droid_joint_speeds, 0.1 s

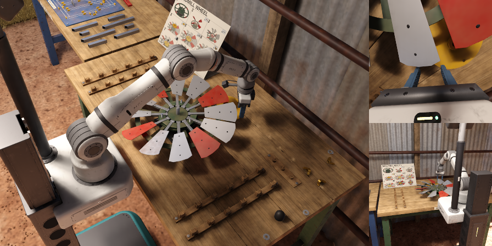R joints 1 58 65 0 57 33, 749 -9 63, 0 0 -100, 56 83 0, 52. Torso joints 564. Base. Camera -102 -830 1202, 38 57 -73, 84 -53 2

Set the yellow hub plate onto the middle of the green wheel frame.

[-0.06, 0.26, -0.52, 0.17, 0.52, -0.32, 0.52, 0.000, 0.000, 0.000, 0.00]
